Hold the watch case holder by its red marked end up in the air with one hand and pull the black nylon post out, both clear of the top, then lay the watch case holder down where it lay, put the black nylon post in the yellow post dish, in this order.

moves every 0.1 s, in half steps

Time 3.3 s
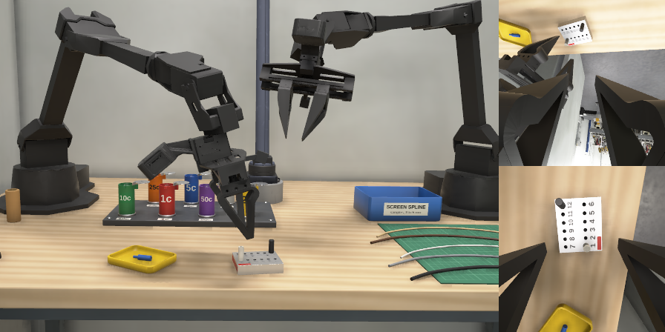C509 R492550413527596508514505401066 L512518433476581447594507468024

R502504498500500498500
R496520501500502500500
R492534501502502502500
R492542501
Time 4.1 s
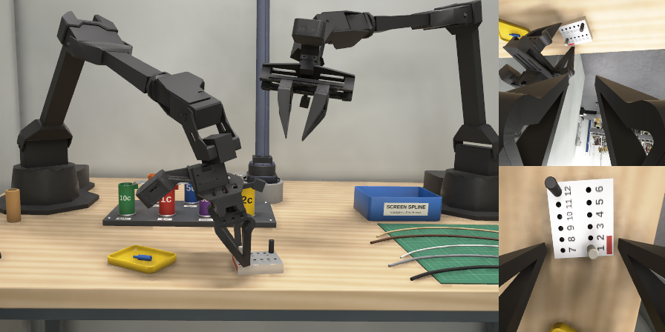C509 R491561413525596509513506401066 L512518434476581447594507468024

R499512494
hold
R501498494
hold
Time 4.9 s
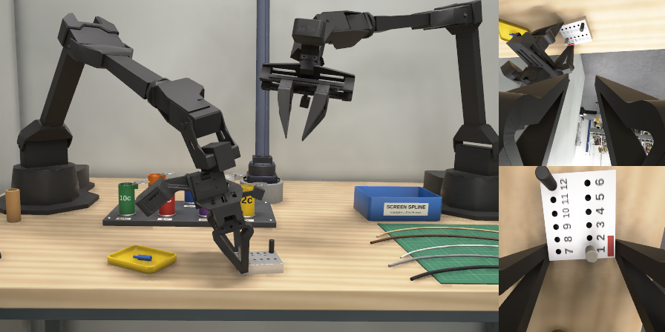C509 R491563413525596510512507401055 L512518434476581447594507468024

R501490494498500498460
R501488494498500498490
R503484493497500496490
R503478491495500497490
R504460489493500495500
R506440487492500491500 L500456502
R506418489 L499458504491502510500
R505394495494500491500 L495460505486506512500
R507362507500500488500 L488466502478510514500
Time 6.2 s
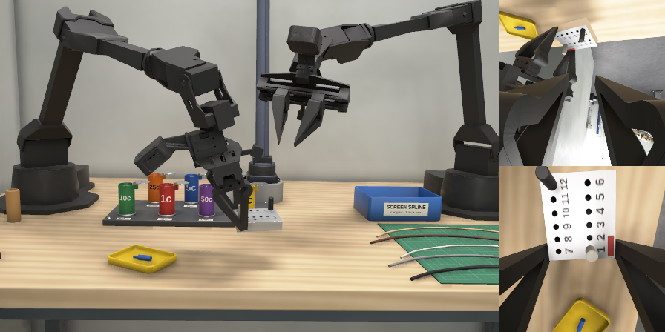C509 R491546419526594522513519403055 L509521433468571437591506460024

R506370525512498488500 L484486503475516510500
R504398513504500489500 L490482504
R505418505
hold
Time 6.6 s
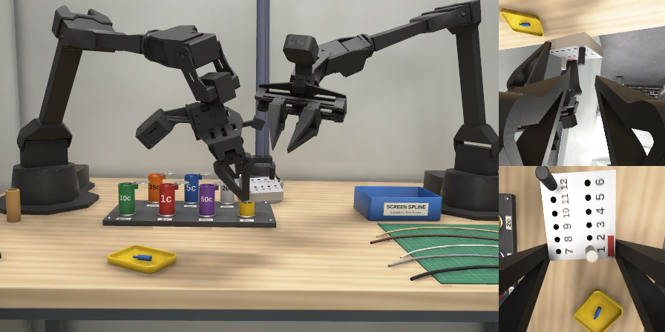C509 R491537422527591531514528405055 L507523433463565434589504454024

hold
L496484501493502505500
L493498497491502506500
L489510492487502506500
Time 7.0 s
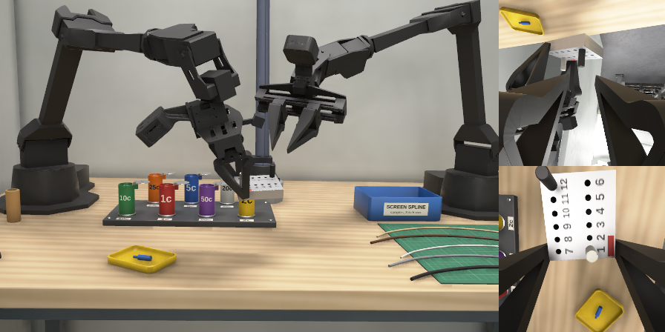C509 R491536422527591531514528405055 L507523433462563432589504454024

L486524486485504507500
L485530482485504505500
L484526478487504504500
L486518476
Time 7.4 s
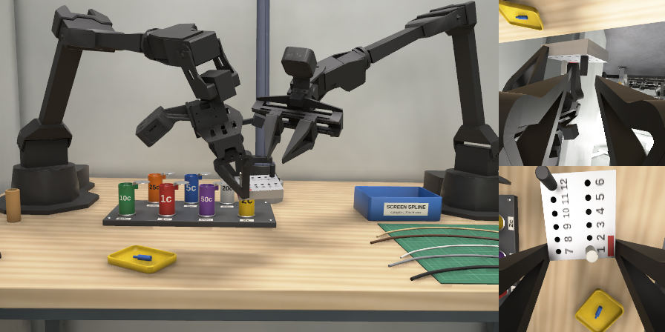C509 R491536422527591531514528405055 L505527430460557428588504453024

L488510476492502503500
L488500478
L487490484
L488484488
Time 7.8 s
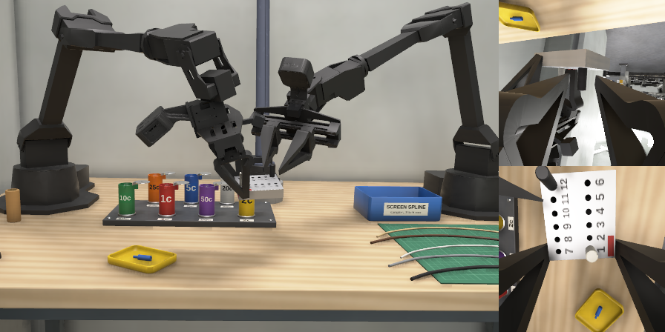C509 R491536422527591531514528405055 L504530428459556428588502452024

hold
hold
hold
L495468493497502507476
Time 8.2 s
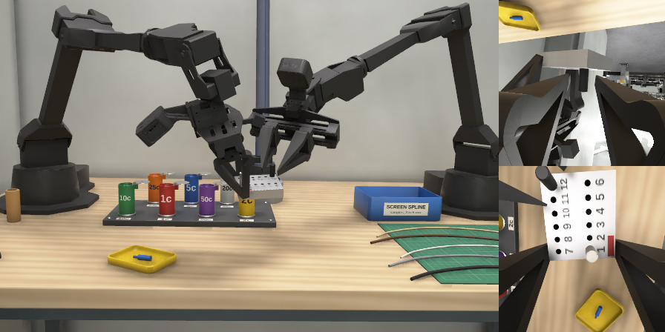C509 R491536422527591531514528405055 L503530427459556428588503452024

L495456493
L495450493495502509500
L495446495
R504444497
R504446497 L495446495
R504450497492500491500 L495444495
R504454499 L497440494
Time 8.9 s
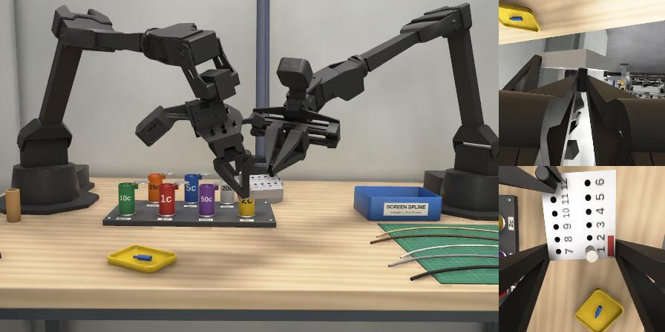C509 R491536422527591531514528405055 L503530427459556428588502452007

R504462499495500493500 L499432492494498511500
R504470501 L498422490492498511500
R505474503495498495500 L500414490
R503478506 L498410488
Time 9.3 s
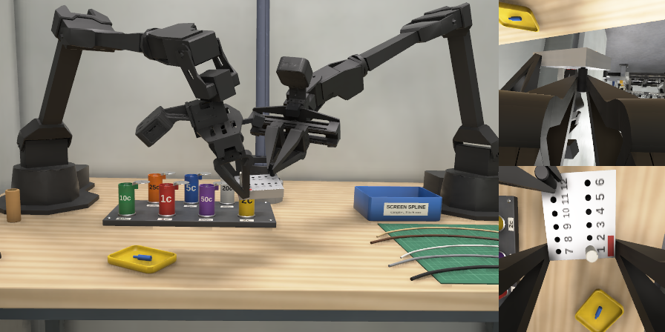C509 R491536422527591531514528405055 L504530427460556428588501452007

R503478506 L498408490
R503480506 L500406490
L503418491492500511500
L503430491
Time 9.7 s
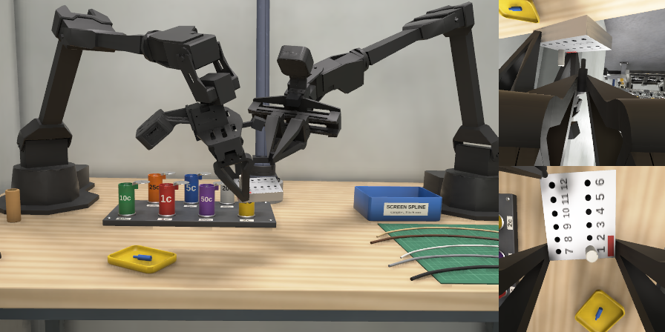C509 R491537423527591531514528405055 L503526426459555427588501452007

R506472501
hold
R506470501
L499440496
R506474499493500495500
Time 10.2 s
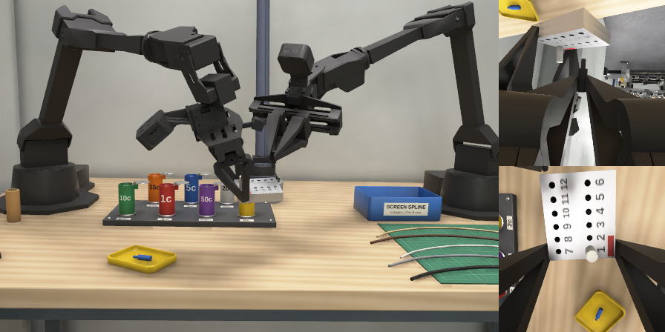C509 R491538423526591531514528405055 L504525426459555427588501452007

R505492493491500497500 L502444502
R504516485488500498500 L507446507495500509500
R501546471480498499500 L511448514
R501574459474498500500 L514452522
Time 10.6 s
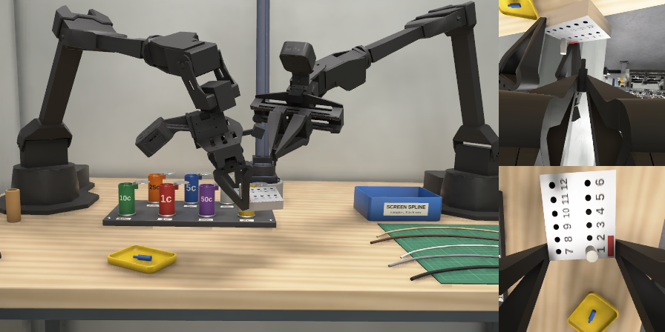C509 R491542420526593525514522404055 L504524426459555427588501452007

R501590455470500501500 L512454524
R501592459470500501500 L512452524
R503580469476500500500 L511452518
R507564481484500499500
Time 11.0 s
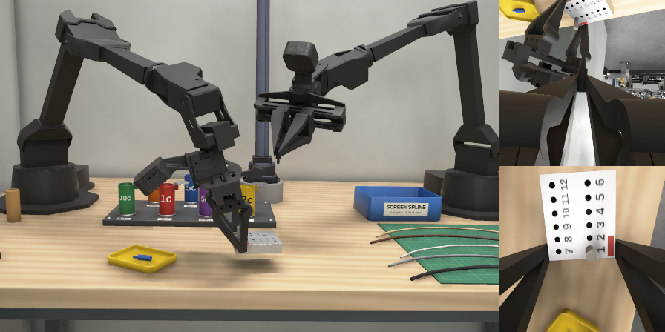C509 R490557414525596512514509401055 L506524429459555427588501452007

R506548489
R508534497
R508518499
R508508499 L503456504
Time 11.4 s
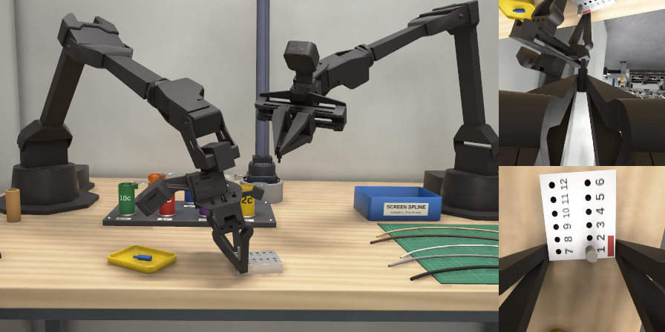C509 R491563413525596510513507401055 L506524430459555427588501452007

hold
hold
R504502501500498498511
R504498501
R506486499497498496500
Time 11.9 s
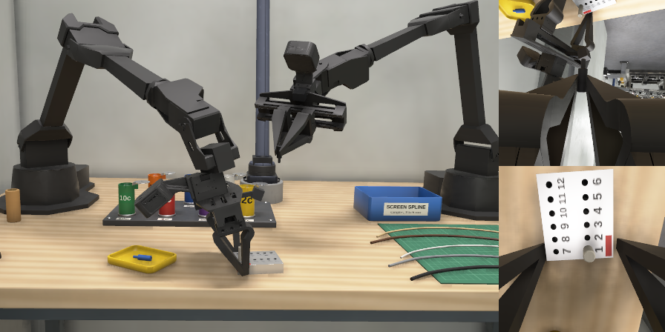C509 R491563413526596509513506401065 L506524430459555427588501452007

R508472501497498496500
R510450498495498495500
R510424496493498495500
R503398495 L502458502
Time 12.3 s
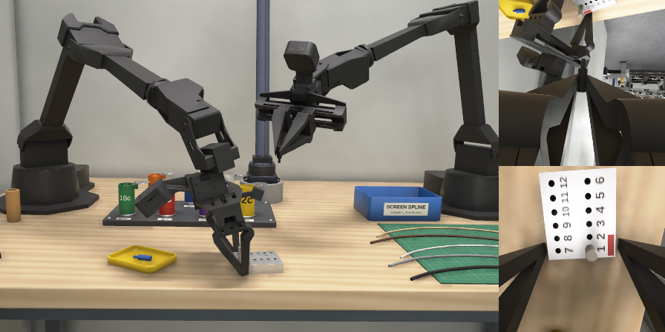C509 R491563413525596511514507401066 L506524430459555427588501452007

R493376495 L498462500
R473364507 L487474496499502504500
R446366519490502489500 L470490493502506502500
R415378536 L441512485508510499500
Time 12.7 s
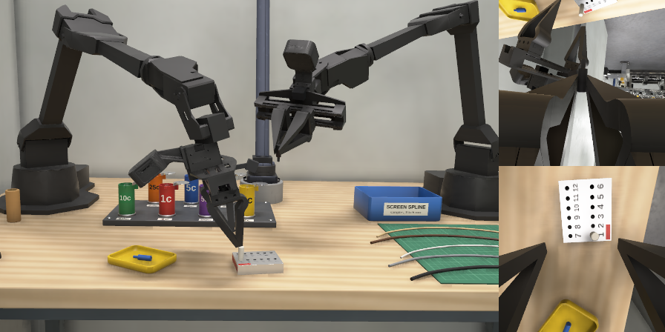C509 R487552415525596510514507401066 L505523430458555428587501451007

R394392548 L416538480513516494500
R385402553 L394552473517520491500
R379412554 L382554471521522490500
R379416554 L377552468523520490500
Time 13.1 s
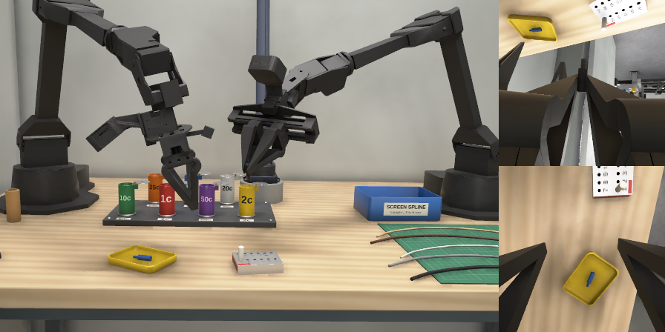C509 R470541423526596510514506401066 L492532427456564437582499442007

R379418552 L379550467523518492500
R385420551495500495500 L390546472521516492500
R393424550495500495500 L401540478517516495500
R412436543 L422528484513512496500
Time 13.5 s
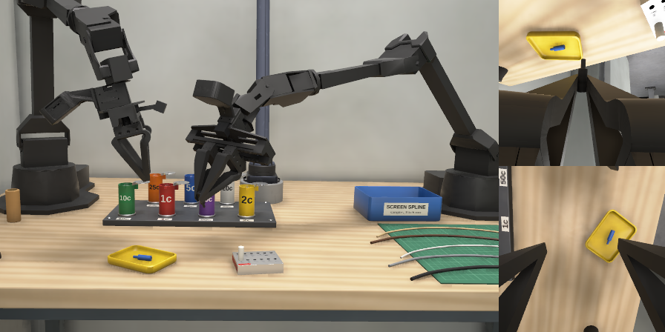C509 R453533431526596509514506401066 L475542423455573449575501434007

R435448533 L445514489510508498500
R459460521 L468498491
L483486493
hold
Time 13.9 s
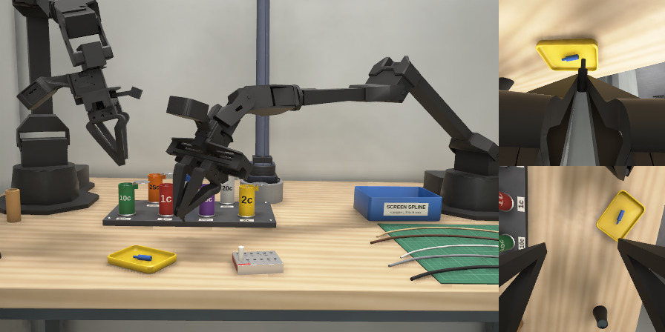C509 R445529434527596509514505401066 L468547422455577455573502431007

hold
L494482489495500507500
L489492482491500510500
L481504471486500514500
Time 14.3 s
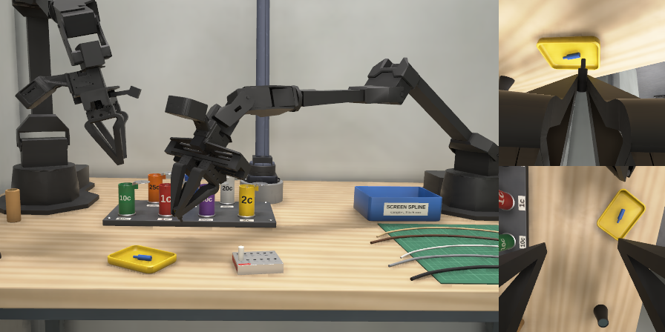C509 R444529435527596509514506401066 L467546421454576454573503431007

L473518462483500517500
L471524460481500519500
L471522462483500519500
L477518473486500514500
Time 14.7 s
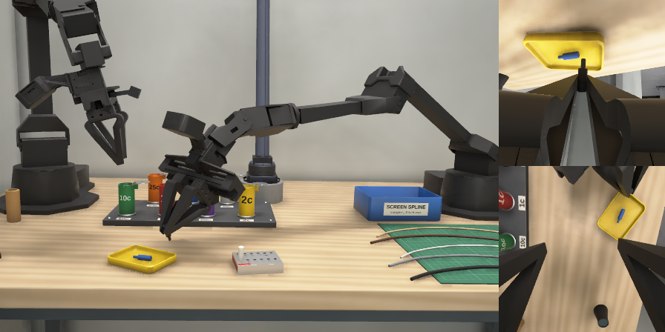C509 R444529435527596509514506401066 L464553417448568448573503431007

L485514484
L490506491
L495498495
hold
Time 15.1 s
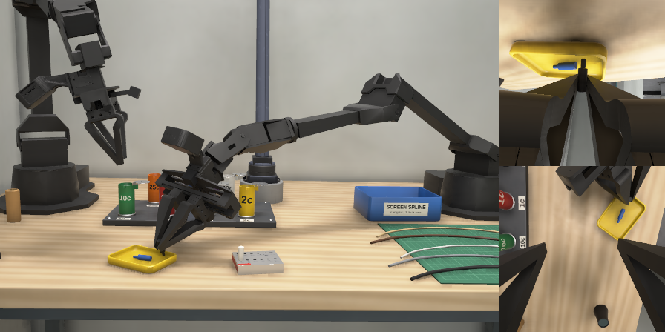C509 R444529435527596509514506401066 L462557415447565446573503431007

hold
hold
hold
L497484496498500502510
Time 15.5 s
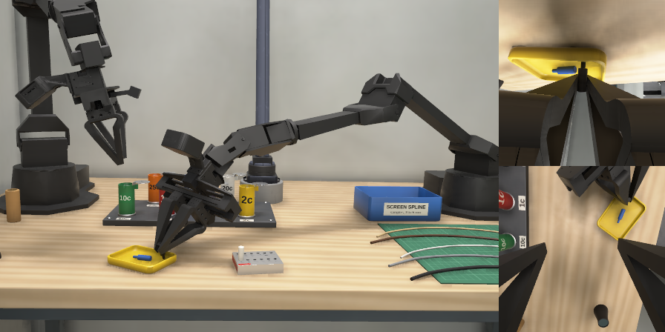C509 R444529435527596509514506401066 L463558415447565446572503431007

hold
hold
hold
L495478497
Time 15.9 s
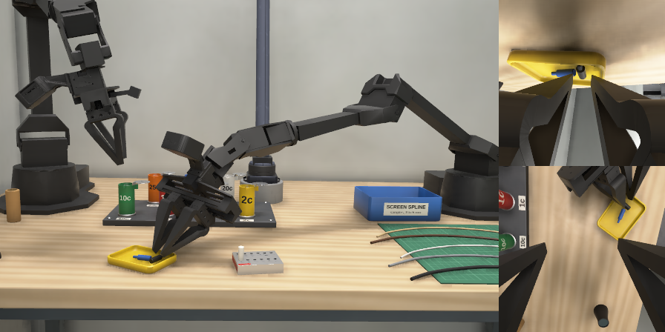C509 R444529435527596509514506401066 L463559415447566446572502431017

L495470497497500505500
L493460497497500507500
L494436499495500509500
L494410501494500511500
L502380510
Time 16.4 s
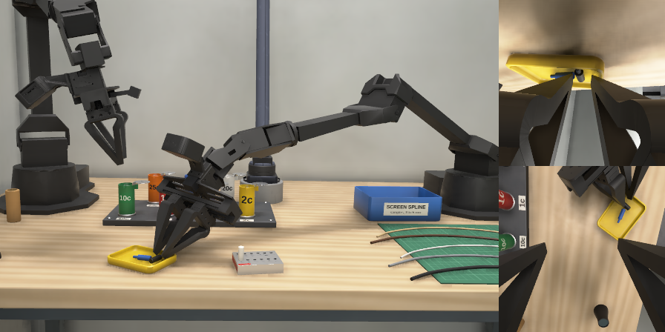C509 R444529435527596509514506401066 L463560415448566447573502431017

L507344519492502513500
L519320529
L528316536
L529332538494500513500
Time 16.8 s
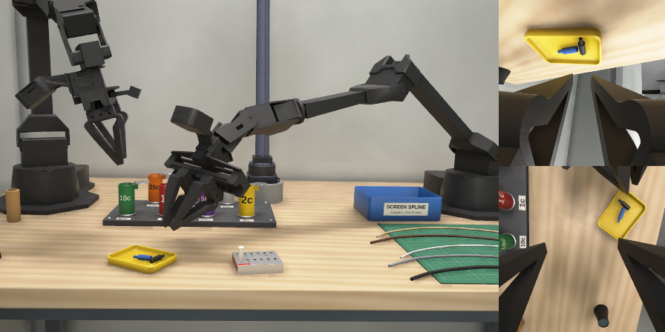C509 R444529435527596509514506401066 L466547419447566446572502431017

L524354533
L514384524
L509408515
hold
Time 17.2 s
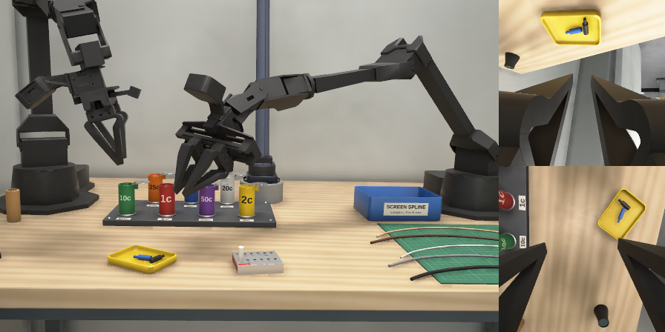C509 R444529435527596509514506401066 L470538423446565446573503431017

L501428504
hold
hold
hold
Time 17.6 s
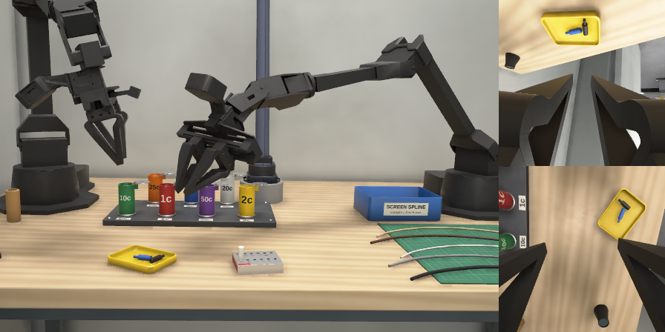C509 R444529435527596509514506401066 L470538423447565446573503431017

hold
hold
hold
hold
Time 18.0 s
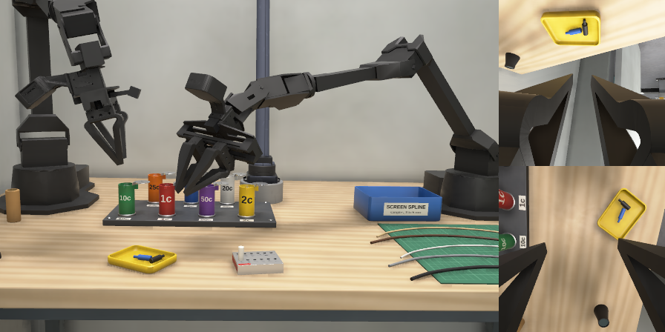C509 R444529435527596509514506401066 L470538423447565446573503431017

done
